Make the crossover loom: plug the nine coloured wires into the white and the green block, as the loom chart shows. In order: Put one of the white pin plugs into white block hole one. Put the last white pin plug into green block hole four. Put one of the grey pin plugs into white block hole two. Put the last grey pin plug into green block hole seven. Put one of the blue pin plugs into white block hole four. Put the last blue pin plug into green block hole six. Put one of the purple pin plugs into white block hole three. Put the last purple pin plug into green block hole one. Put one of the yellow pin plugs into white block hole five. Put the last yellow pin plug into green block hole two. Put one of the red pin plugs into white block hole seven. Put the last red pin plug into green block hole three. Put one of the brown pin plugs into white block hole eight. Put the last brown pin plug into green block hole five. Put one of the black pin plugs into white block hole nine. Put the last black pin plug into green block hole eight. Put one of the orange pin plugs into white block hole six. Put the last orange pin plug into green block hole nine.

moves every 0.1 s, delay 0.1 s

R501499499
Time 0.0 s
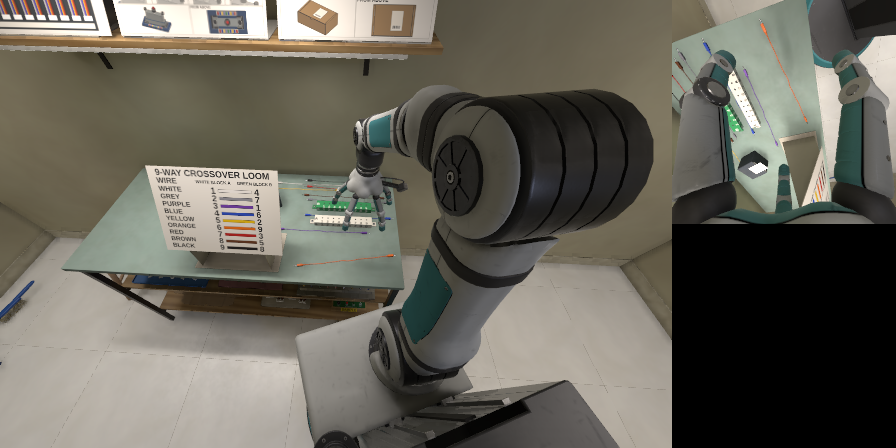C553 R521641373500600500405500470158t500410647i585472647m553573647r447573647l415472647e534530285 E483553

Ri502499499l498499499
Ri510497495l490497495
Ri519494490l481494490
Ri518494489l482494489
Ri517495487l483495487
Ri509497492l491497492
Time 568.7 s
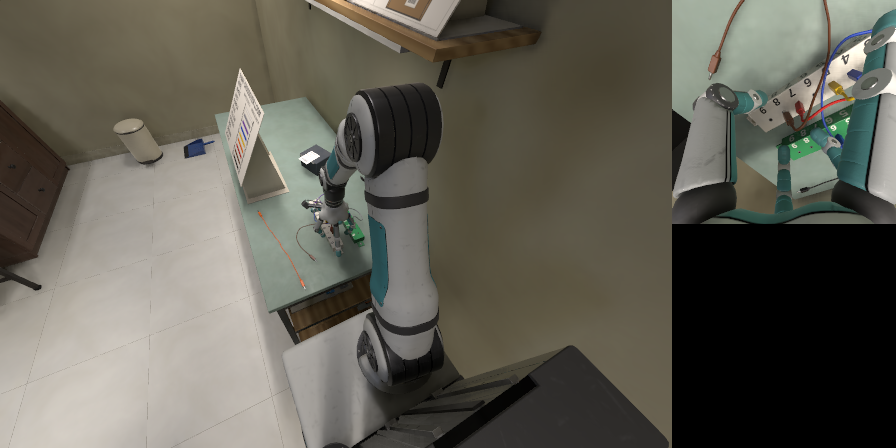C551 R499678386500600500590500544073t500455646i613463629m526536647r474536646l395466636e518541319 E475551

R500496500
R501496500
R501496499
R502495498499500499500
R503493496496500498500
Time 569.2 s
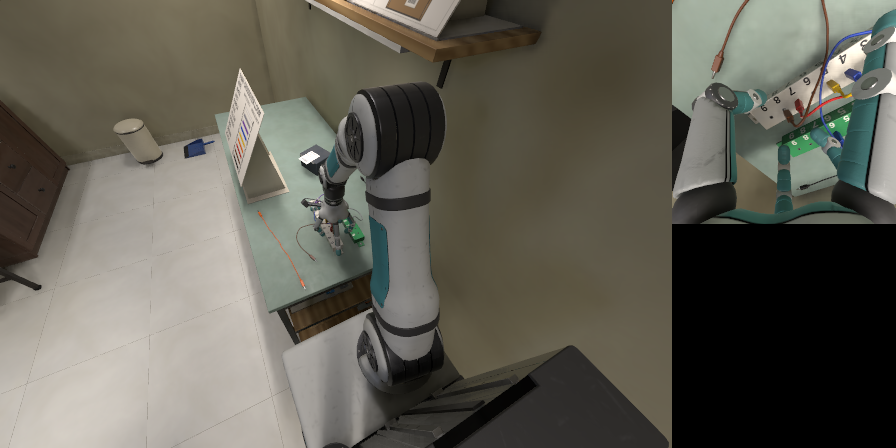C551 R499676386501600499590499544073t500455647i613464629m526536647r474536646l395466636e518540318 E475551

R504491493492500497500
R505490491489500495500
R505489490488500494500
R505489491488500494500
R505489490488500494500
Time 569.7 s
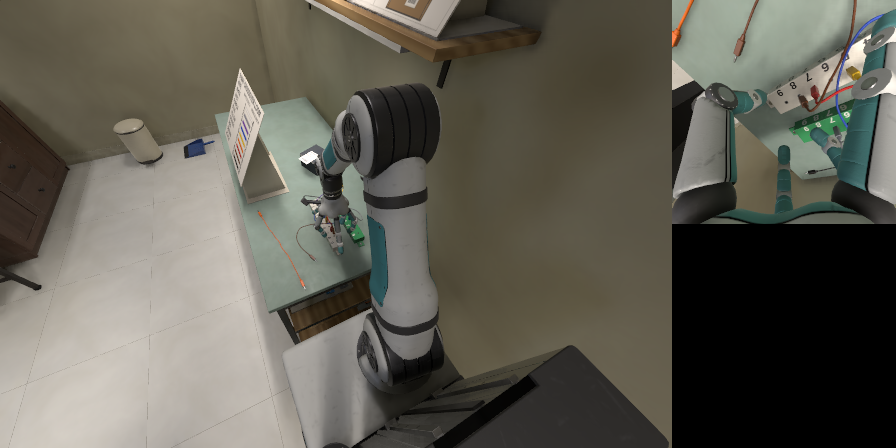C551 R501671381510597480590500544073t500455647i613463629m526536647r474536646l395466636e517542320 E475551

R506489490488500494500
R505488491489500495500
R504486492490500495500
R503481494494500497500
R502475497
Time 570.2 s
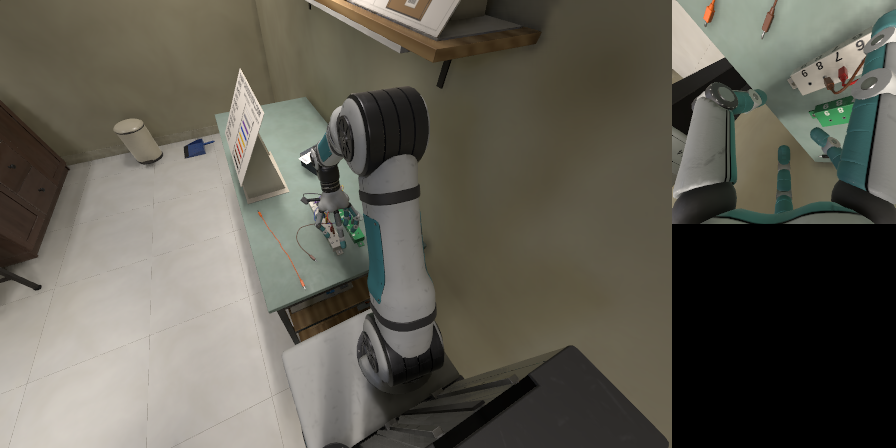C551 R504663375519591463590500545073t500455647i613463629m526536647r474536646l395466636e516543322 E475551

R501472499
R501472500
R501475500
R501480500
R501488500
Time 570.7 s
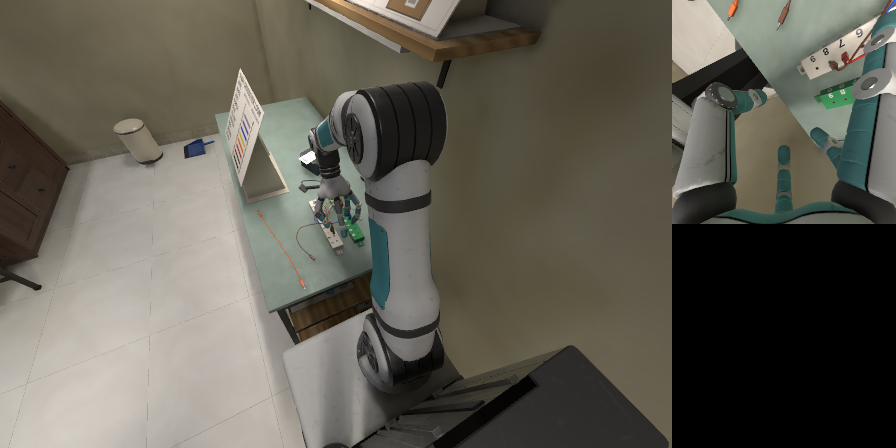C551 R504649376519591463590500545073t500455647i613464629m526536647r474536646l395466636e518539316 E475551

hold
hold
R501500499
hold
hold
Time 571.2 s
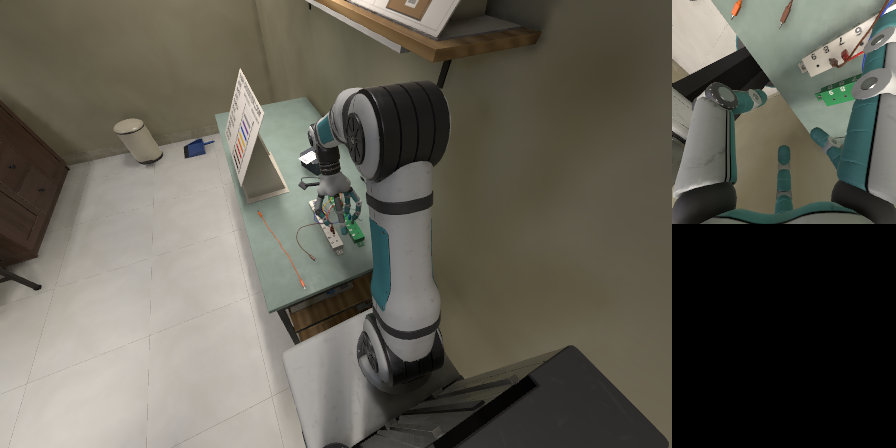C551 R504648376519591462590500545073t500455647i613463629m526536647r474536646l395466636e518539316 E475551

hold
hold
hold
hold
R494507494503498502500t500501500m499499499r500499500l492497493
R486515488508494504500t500505496m497496495r502496496
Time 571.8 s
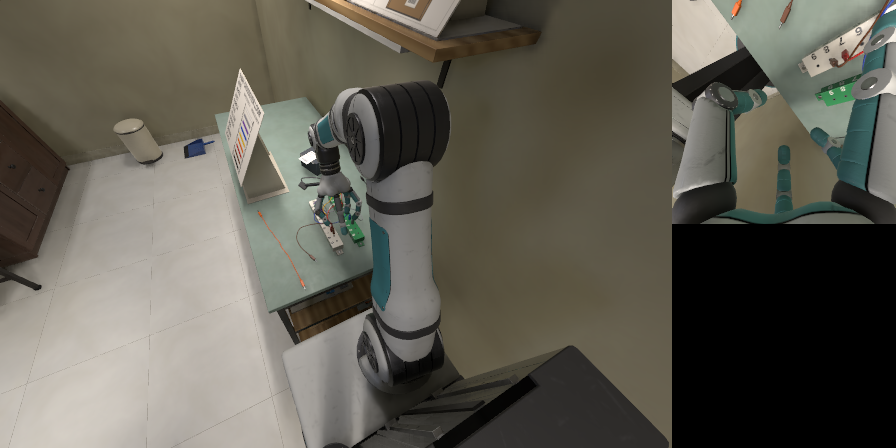C551 R503648375518591463589500545073t500455647i613464629m526536647r474536646l395466636e518539315 E475551

R478524482512490507500t500508492m495494491r505494492
R472531477515488509500t500510489m494492488r506492489
R470535475516487511500t500510490m494492491r506492490
R471537476515487512500t500510494m494492495r506492494
R478537482512490510500m494492498r506492497
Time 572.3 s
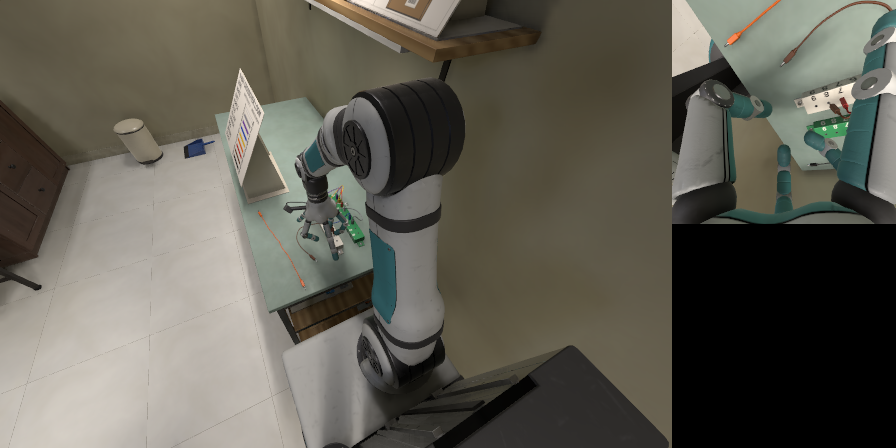C551 R489665365509599490578500562047t500469634i613464629m518525634r481526634l387463629e517535304 E475551

R487535488508494507500m497495499r503495499
R494529494504497504500t500503500m497496500r503496500
R499521498501499502500t500505500r502497500
R501510500t500499499m498497499r503496499
R502502500t500503496i498501502m496494496r505493496l502501502
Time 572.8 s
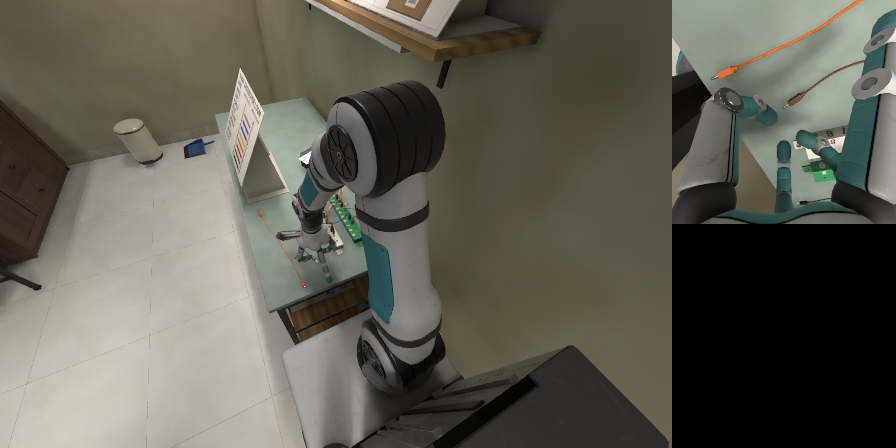C551 R483681361501600500573499569029t500477633i613463629m513518633r487518633l387463629e513537308 E475551

Rt500503500i500499500m500499500r501499500l500500499
Rt500505499i499500501m499498499r501499499l501500501
Rt500507497i497501503m497496498r503497498l504501503
Rt500500501i500500499m501502501r499502501l499500499
Rm502503502r498503502
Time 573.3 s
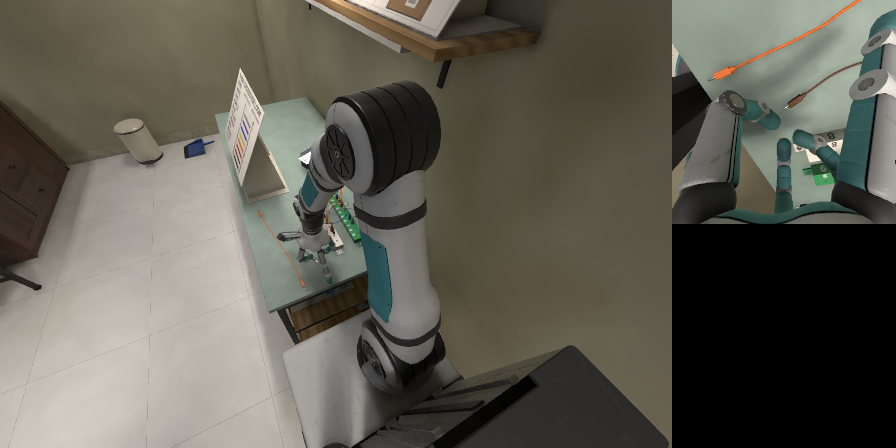C551 R483681361500600500573500569017t500482629i611464631m510513630r490514630l390464632e513537308 E475551

Ri503499497
Ri502499498
hold
Ri504499496
hold
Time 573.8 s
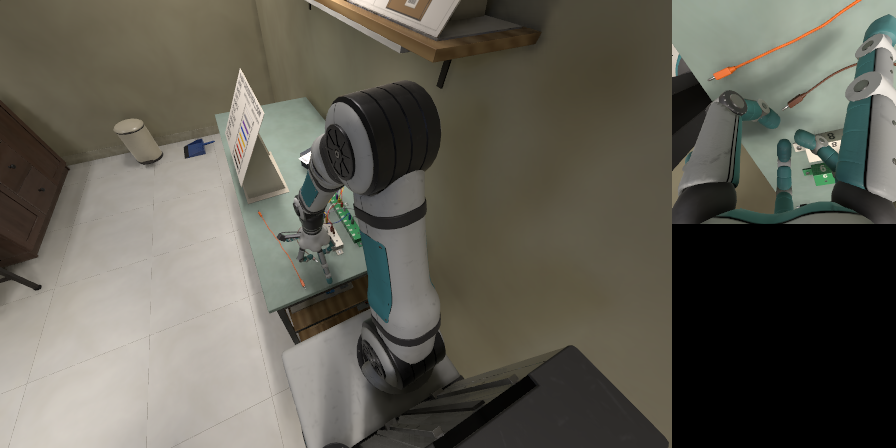C551 R483681361500600500573500569025t500479632i610464632m512517632r488517632l388463629e513537308 E475551

hold
hold
hold
hold
hold
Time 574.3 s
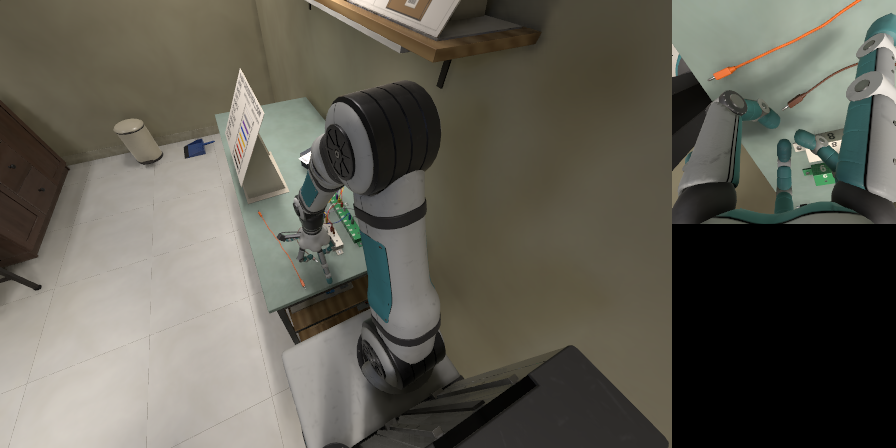C551 R483681361500600500573500569025t500479632i610464631m512517632r488517632l388463629e513537308 E475551

hold
hold
hold
hold
hold
hold
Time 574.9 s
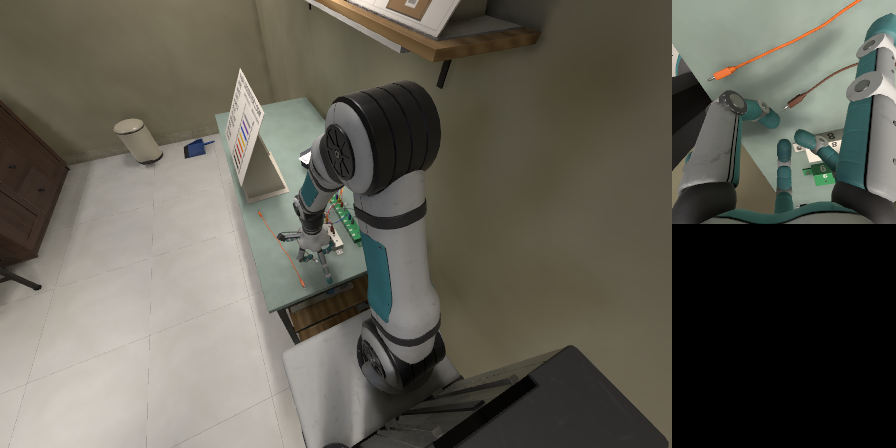C551 R483681361500600500573500569025t500479632i610464631m512517632r488517632l388463629e513537308 E475551

hold
hold
R495510506t500501500r500499500
R490520511500501500500
R491525511
